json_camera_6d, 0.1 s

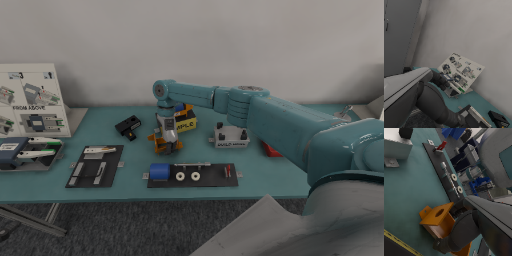R -99 61 689, -27 52 81, 25 85 -47, 55, tips 15 10 125, 21 81 126, 4 79 125. L -414 192 361, 26 -38 89, 95 28 -16, 73, tips 15 -3 125, 21 -91 126, 4 -92 125. Base. Head -33 48. Camera 584, 0 -67 -74
{"right": {"position": [-0.099, 0.061, 0.689], "rotation": [0.930, -0.073, 0.360, 0.248, 0.850, -0.466], "gripper": 0.055, "thumb": [0.015, 0.010, 0.125], "index": [0.021, 0.081, 0.126], "middle": [0.004, 0.079, 0.125]}, "left": {"position": [-0.414, 0.192, 0.361], "rotation": [0.190, -0.881, -0.434, 0.946, 0.282, -0.158], "gripper": 0.073, "thumb": [0.015, -0.003, 0.125], "index": [0.021, -0.091, 0.126], "middle": [0.004, -0.092, 0.125]}, "base": [0.000, 0.000, 0.000], "head": [-0.572, 0.833]}

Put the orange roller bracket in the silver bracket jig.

{"right": {"position": [-0.099, 0.061, 0.689], "rotation": [0.930, -0.073, 0.360, 0.247, 0.850, -0.466], "gripper": 0.050, "thumb": [0.015, 0.011, 0.125], "index": [0.021, 0.076, 0.126], "middle": [0.004, 0.075, 0.125]}, "left": {"position": [-0.419, 0.188, 0.362], "rotation": [0.304, -0.877, -0.371, 0.903, 0.390, -0.181], "gripper": 0.059, "thumb": [0.015, -0.010, 0.125], "index": [0.021, -0.087, 0.126], "middle": [0.004, -0.088, 0.125]}, "base": [0.000, 0.000, 0.000], "head": [-0.570, 0.833]}
